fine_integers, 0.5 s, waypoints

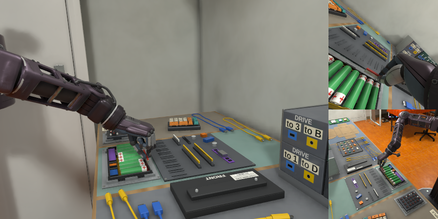R 534 -222 47, 16 5 -99, 99 0 16, 0, tips 12 32 105, 14 44 106, 5 37 56, -8 34 50, -18 34 45. Base. Camera 512 -794 290, 12 97 -22, 99 -14 -5
53417,-22223,4739,21590,21594,2287,0,1235,3212,10455,1379,4395,10573,550,3699,5589,-812,3436,4985,-1801,3382,4527,0,0,0

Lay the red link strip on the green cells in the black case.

53483,-22319,4595,21571,21581,2310,0,1435,4012,10255,1470,3660,10284,547,3700,5657,-818,3448,4959,-1773,3384,4528,-5,-17,0
